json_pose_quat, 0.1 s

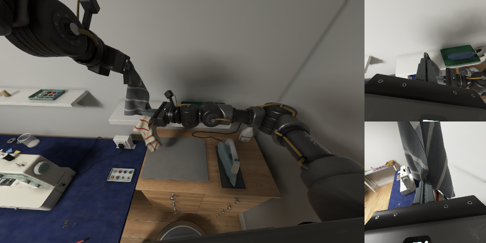R 555 121 1292, 39 90 -18, 92 -40 0, 2. L 550 141 1496, 81 -19 -55, -38 -88 -26, 2. Base. Head -5 45. Camera 131 -7 1645, 70 -6 -71, -9 -100 0
{"right": {"position": [0.555, 0.121, 1.292], "rotation": [0.352, -0.642, -0.421, -0.535], "gripper": 0.002}, "left": {"position": [0.550, 0.141, 1.496], "rotation": [0.023, -0.848, 0.239, -0.473], "gripper": 0.002}, "base": [0.000, 0.000, 0.000], "head": [-0.087, 0.787]}

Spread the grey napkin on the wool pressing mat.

{"right": {"position": [0.553, 0.119, 1.293], "rotation": [0.352, -0.642, -0.421, -0.536], "gripper": 0.003}, "left": {"position": [0.549, 0.142, 1.496], "rotation": [0.020, -0.846, 0.244, -0.473], "gripper": 0.003}}
